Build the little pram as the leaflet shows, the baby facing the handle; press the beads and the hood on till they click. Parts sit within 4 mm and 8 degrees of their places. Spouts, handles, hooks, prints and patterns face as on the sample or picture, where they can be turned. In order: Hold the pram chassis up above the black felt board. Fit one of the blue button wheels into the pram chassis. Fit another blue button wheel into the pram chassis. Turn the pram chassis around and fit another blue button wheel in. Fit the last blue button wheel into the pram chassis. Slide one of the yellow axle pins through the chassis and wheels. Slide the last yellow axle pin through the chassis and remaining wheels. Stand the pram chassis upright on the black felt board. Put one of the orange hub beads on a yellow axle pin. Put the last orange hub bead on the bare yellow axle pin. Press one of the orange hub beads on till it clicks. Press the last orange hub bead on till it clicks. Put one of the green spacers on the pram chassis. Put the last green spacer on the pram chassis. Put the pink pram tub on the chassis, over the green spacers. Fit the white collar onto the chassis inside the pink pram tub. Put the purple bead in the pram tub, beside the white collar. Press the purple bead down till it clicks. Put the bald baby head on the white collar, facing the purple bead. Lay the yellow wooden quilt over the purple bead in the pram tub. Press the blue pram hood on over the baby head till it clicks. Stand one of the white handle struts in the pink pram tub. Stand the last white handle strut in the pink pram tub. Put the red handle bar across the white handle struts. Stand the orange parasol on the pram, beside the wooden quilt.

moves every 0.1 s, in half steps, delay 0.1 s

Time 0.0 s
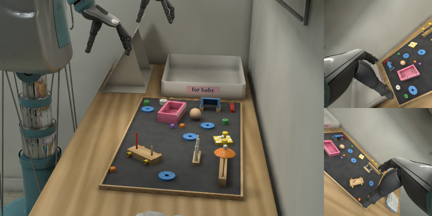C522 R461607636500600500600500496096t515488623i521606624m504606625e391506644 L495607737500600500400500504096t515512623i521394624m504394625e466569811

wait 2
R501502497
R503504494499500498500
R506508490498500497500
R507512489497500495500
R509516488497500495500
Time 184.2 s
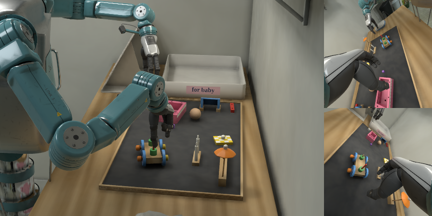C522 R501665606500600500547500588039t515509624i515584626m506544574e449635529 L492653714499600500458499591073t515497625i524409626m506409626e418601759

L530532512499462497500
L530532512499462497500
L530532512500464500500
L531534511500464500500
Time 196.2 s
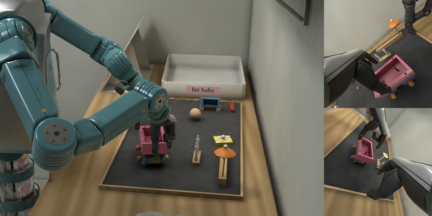C522 R502665585500600500546500589039t515509624i515584626m506544574e440626514 L495667636500600500401500490051t515497624i516407626m506456574e452629707

R500500436 L507504598500496500500t500487500i500512500e475488585
R500500452 L506502600t500489500i500512500e471482587
R499500474501500503500 L507502601500498500500t500497500i500510500e463482585
R500500491 L506504602500496500500t500498500i500505500e457482579
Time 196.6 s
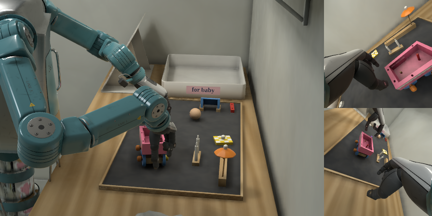C522 R502665573500600500546500589039t515509624i515584626m506544574e436622509 L496668655500600500401500488032t515484624i516420626m506456574e448627721

L506504602t500498500i500503500
L507504601502496501500t500501500i500502500
L507504601t500493499i500510498m500500498
L506504602500498500500t500499500i500502500m499500500
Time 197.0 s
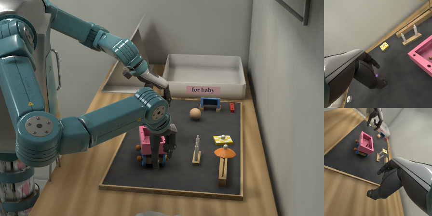C522 R502665572499600500546500589039t515509624i515584626m506544574e436622509 L498668679500600501401500485027t515483624i516426626m506456574e435621741

L506502602500496500500i500497500m500500501e447466557
L506504602500496500500m500500501e451464550
L507504601e452466544
L507504601500496500500e454470536
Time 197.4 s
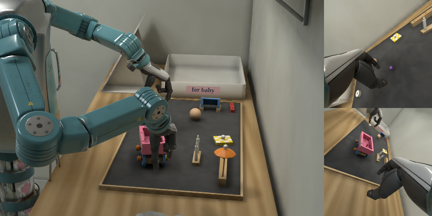C522 R502665572499600500546500589039t515509624i515584626m506544574e436622509 L499669699500600501401500483025t515481624i516426625m506456574e426616750

L509502602e457470531
L507504601500496500500e460472526
L507504601
L506504602500498500500
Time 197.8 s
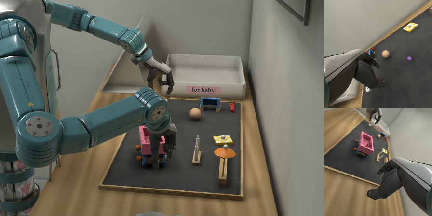C522 R502665572499600500546500589039t515509624i515584626m506544574e436622509 L501670723500600500402500481026t515481624i516425625m506456574e415608758

L506504602500496500500
L507506598
L506520586501498498500
L504538571501498498500
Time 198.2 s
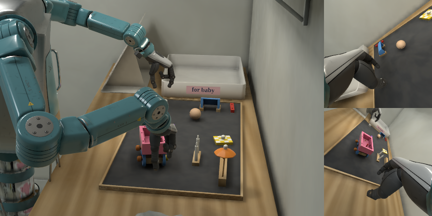C522 R502665572499600500546500589039t515509624i515584626m506544574e436622509 L503671745500600500402500479026t515481624i516425625m506456574e411605760

L503550548
L502554524
L501546507
L501530503
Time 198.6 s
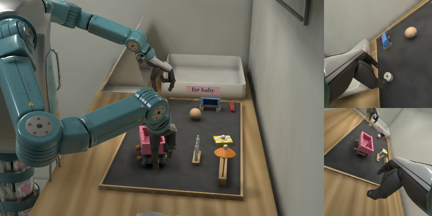C522 R502665572499600500546500589039t515509624i515584626m506544574e436622509 L503682754500600500402500478026t515481624i516425625m506456574e412609758

L500516500
hold
hold
hold
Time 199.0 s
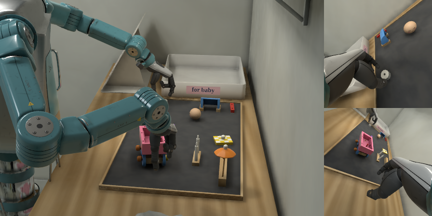C522 R502665572499600500546500589039t515509624i515584626m506544574e436622509 L503685754500600500402500478026t515481624i516425625m506456574e412610758

hold
L503514499
L504528498
L503532499499500502500
L500526500
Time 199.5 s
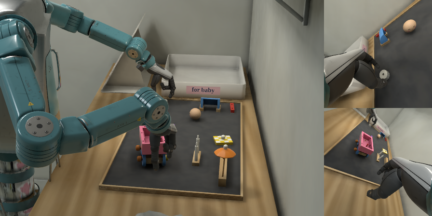C522 R502665572499600500546500589039t515509624i515584626m506544574e436622509 L504688754500600501402500478026t515481624i516425625m506456574e413611757

L500514500
hold
L500500500
Lt500497500i500502500
Lt500494500i500504500
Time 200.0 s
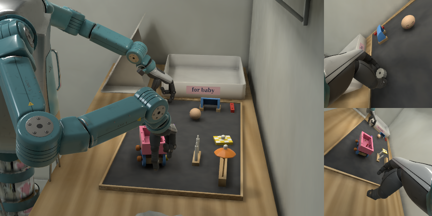C522 R502665572499600500546500589039t515509624i515584626m506544574e436622509 L504691754500600500402500478025t515481624i516425625m506456574e414613756

hold
Lt500495500i500504500
Lt500496500i500504500
Lt500496500i500504500
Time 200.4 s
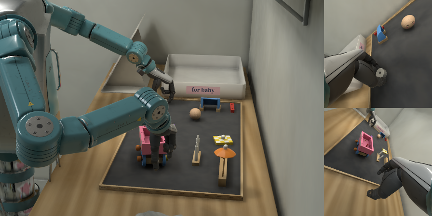C522 R502665572499600500546500589039t515509624i515584626m506544574e436622509 L504691754500600500402500478016t515474624i516430625m506456574e414613756

Lt500500499i499500500
Lt500496499i500504499m500500499
Lt501492498i501508498m500500497
Lt500491498i501510498
Lm500500497
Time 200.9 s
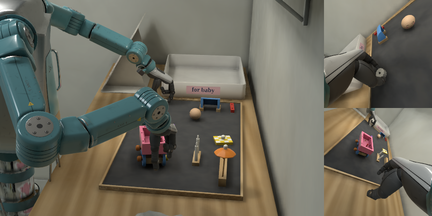C522 R502665572499600500546500589039t515509624i515584626m506544574e436622509 L504691754500600500402500478015t515473624i516431625m506456572e414613756

Lt501491498m500500497
Li501509498m500500497
Lm500500497
hold
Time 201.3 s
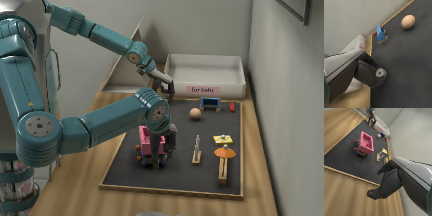C522 R502665572499600500546500589039t515509624i515584626m506544574e436622509 L504691754500600500402500478015t515473624i515431625m506456569e414613756

L500498500t500491498m500500497
L500488500
L501474498m500500497e498482508
L499456486500502500500
L497444469500506500500
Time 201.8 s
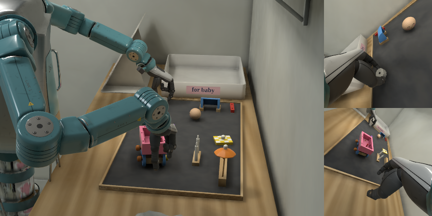C522 R502665572499600500546500589039t515509624i515584626m506544574e436622509 L504689754500600500402500478015t515473624i515431625m506456565e414611757

L495454440500512500500t501491498m500499498
L496470413500518500500
L495480399500520500500
L494482398499520502500
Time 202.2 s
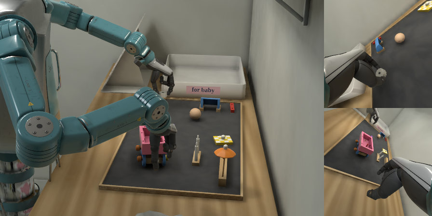C522 R502665572499600500546500589039t515509624i515584626m506544574e436622509 L503679739500600500401500488015t515473624i515431625m506455562e413609758

L494482398499520502500
L495480399500520500500e525506489
L494482398500520500500
L494482398498520499500
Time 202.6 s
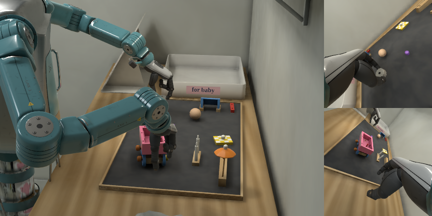C522 R502665572499600500546500589039t515509624i515584626m506544574e436621509 L502674717500600501400500503015t515473624i515431625m506455562e418611756

L494482398497522501500
L495482399499522502500
L494482398500520500500
L494482398500520500500e548514468
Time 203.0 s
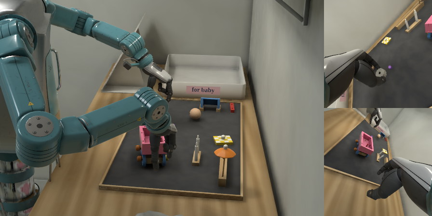C522 R502665572499600500546500589039t515509624i515584626m506544574e436622509 L500671694500600500402500519015t515473624i515431625m506455562e426615750

L493482399500520500500e551510462
L494482400500520500500
L494482398499520502500
L495482399499520502500
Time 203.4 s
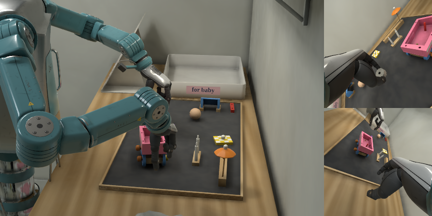C522 R502665572499600500546500589039t515509624i515584626m506544574e436622509 L499667672500600500406500533015t515473624i515431625m506455562e438618741

L495480399498520499500
L494482398498522499500
L494482398500522500500e551498435
L493482399500520500500e550494432
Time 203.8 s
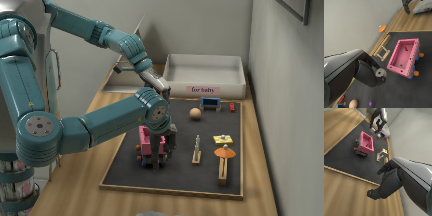C522 R502665572499600500546500589039t515509624i515584626m506544574e436622509 L498663650500600500412500548015t515473624i515431625m506455562e449619727

L494480400500520500500
L493484402500520500500
L496500417498516499500
L497518441498512499500
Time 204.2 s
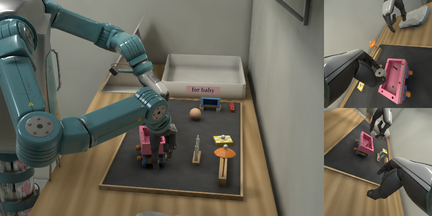C522 R502665572499600500546500589039t515509624i515584626m506544574e436622509 L496659629499600500420499560015t515473624i515431625m506455562e457619712

L497524469
L499522490
L500512500
hold
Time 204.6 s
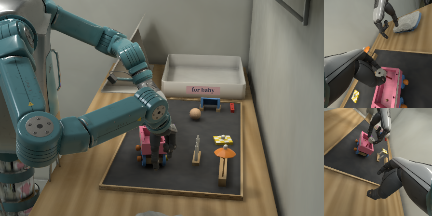C522 R502665572499600500546500589039t515509624i515584626m506544574e436622509 L496664623500600500422500563015t515473624i515431625m506455562e457621708

hold
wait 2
L499504502
L497510501502500501500
L496516500504500500500
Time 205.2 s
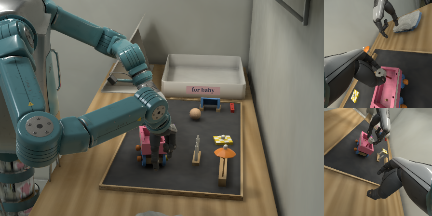C522 R502665572499600500546500589039t515509624i515584626m506544574e436622509 L496664623500600500422500563015t515473624i515431625m506455562e456622709

L496520500504500500500
L497520501
L497520501
L500526500
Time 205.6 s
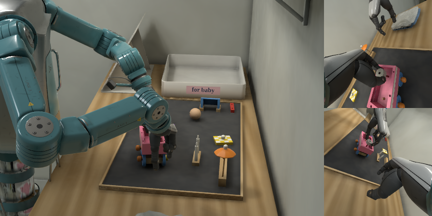C522 R502665572499600500546500589039t515509624i515584626m506544574e436622509 L495669623499600502422498563015t515473624i515431625m506455562e455624708

L500532500
L500524500
L500514500
hold
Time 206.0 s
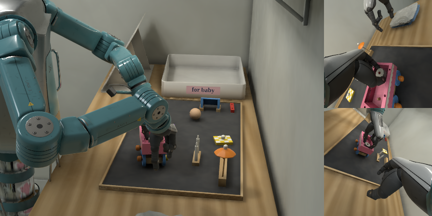C522 R502665572499600500546500589039t515509624i515584626m506544574e436622509 L495674623499600502422498563015t515473624i515431625m506455562e454626707

L497502501t501493499i501507499
Lt500498500i500502500
L499502502502500501500t500501500i500499500
Lt500502500i500499500
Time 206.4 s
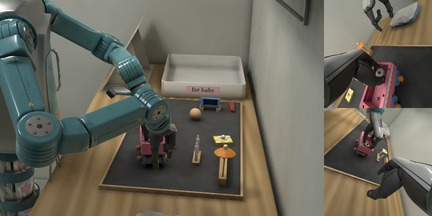C522 R502665572499600500546500589039t515509624i515584626m506544574e436622509 L495674623500600502422498563016t515473624i515431625m506455562e454626708

Lt500502500i500499500
Lt500502500i500499500
Lt500502500i500499500
Lt500503500i500499500
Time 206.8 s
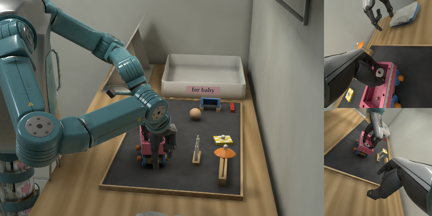C522 R502665572499600500546500589039t515509624i515584626m506544574e436622509 L495674623499600503422498563017t515475624i515429625m506455562e454626707

hold
Li500498500
hold
hold
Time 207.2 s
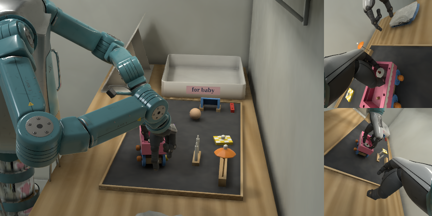C522 R502665572499600500546500589039t515509624i515584626m506544574e436622509 L495674623499600503422498563019t515476624i515429625m506455562e454626707

Li501499499
Lt501502500
hold
Lt501503500
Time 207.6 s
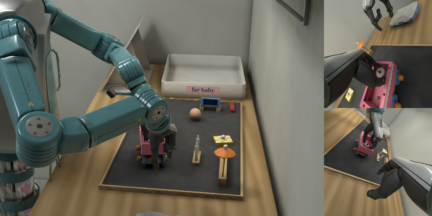C522 R502665572499600500546500589039t515509624i515584626m506544574e436622509 L495674623499600503422498563019t515476624i516428624m506455562e454626707

hold
Lt500499500m500501512
Lt501494499i500504500m500501509
L500496500t501491499i501508500m500500503e503492502
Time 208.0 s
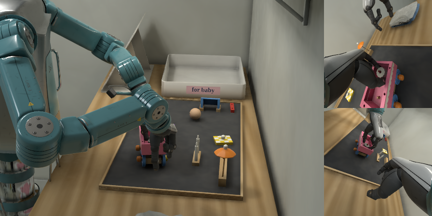C522 R502665572499600500546500589039t515509624i515584626m506544574e436622509 L495674623499600503422498563019t515476624i516428624m506457568e454626707

L500484500i500508499m500500497e505486503
L502468508t500496500i500505500e507482508
L506456526t500498500i500502500m500500497e504478525
L513460551500498500500e498476545
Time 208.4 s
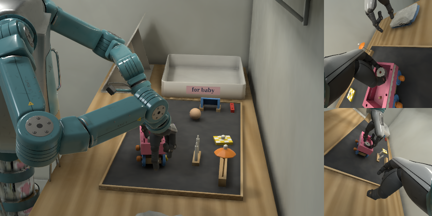C522 R502665572499600500546500589039t515509624i515584626m506544574e436621509 L495671624499600503422498563015t516473624i515430625m506457568e455623708

L520480578498496499500t500496499i500504499e484482565
L524502596498494499500e471488576
L524510603
L524510603500496500500
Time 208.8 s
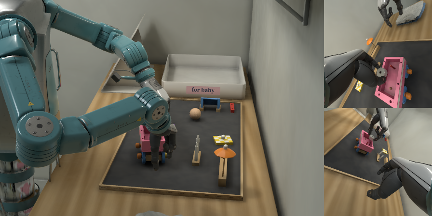C522 R502665572499600500546500589039t515509624i515584626m506544574e436621509 L499666642500600502420499560015t516473624i515430625m506456566e450619725

L524510603499494502500
L524510603499494502500
L527510603498496499500
L527512603498496499500
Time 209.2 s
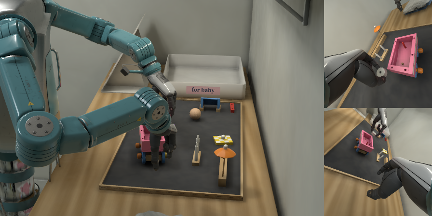C522 R502665572499600500546500589039t515509624i515584626m506544574e435621509 L504668662499600501419499558015t516473624i515430625m506456566e443617735

L525512602500494500500m500500501
L523516598500494500500e470482536
L519530584e476490526
L516544564501496498500t499496500e482504511
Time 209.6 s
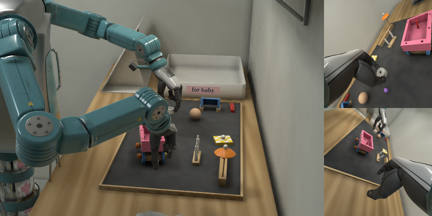C522 R502665572499600500546500589039t515509624i515584626m506544574e436622509 L509671683500600500416500555015t516473624i515430625m506456566e436613745

L510556540t499495499i501505499e491514500
L504556521t500496500i501504500m500500499
L502542505500500500500
L502524501m500499500
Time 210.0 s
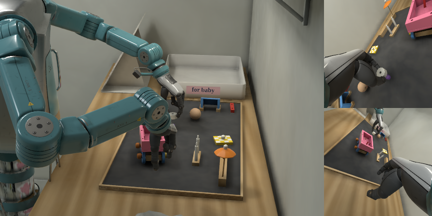C522 R502665572499600500546500589039t515509624i515584626m506544574e436622509 L511682693500600501416500554015t515473624i515430625m506456566e433616745

L501512498i500504499m500500501
hold
hold
hold
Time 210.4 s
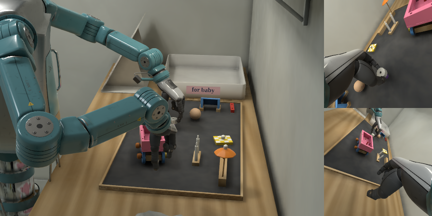C522 R502665572499600500546500589039t515509624i515584626m506544574e436622509 L512685693500600500416500554015t515473625i515430625m506456567e434617744

hold
L497488514500496500500
L494476531500492500500
L489458551498488499500
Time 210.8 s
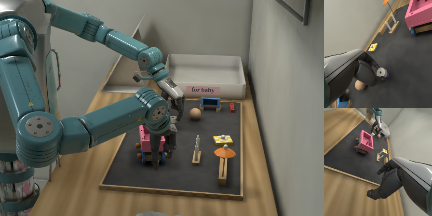C522 R502665572499600500546500589039t515509624i515584626m506544574e436622509 L511683696500600500414500551015t515473625i515430625m506456567e432616746

L486444570498484499500
L483438578499480502500
L482436580499480502500
L482436580500480500500
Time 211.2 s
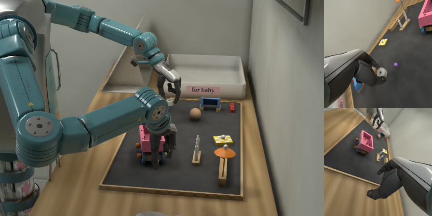C522 R502665572499600500546500589039t515509624i515584626m506544574e436622509 L508672710500600500409500541015t515473625i515430625m506456567e425610753

L484436581500480500500
L484436581499480502500
L484436581499480502500
L483436578502480501500
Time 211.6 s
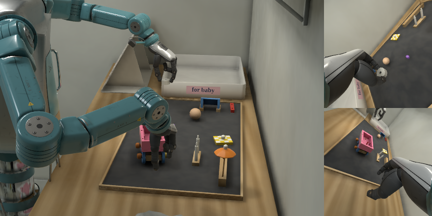C522 R502665572499600500546500589039t515509624i515584626m506544574e436622509 L504656730500600499403501524015t515473625i515430625m506456567e413600760

L484442573502482501500
L488454558500486500500
L493470540500490500500
L497486521
